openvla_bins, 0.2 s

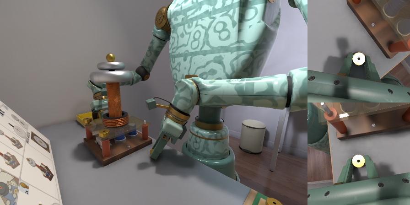R -206 102 663, 35 93 -12, -70 18 -69, 29. L 6 151 436, -45 86 24, 10 -22 97, 29. Base. Camera 1046, -2 -97 -23

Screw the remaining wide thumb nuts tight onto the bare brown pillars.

128 128 128 128 128 128 62 128 128 128 128 128 128 62 128 128 128
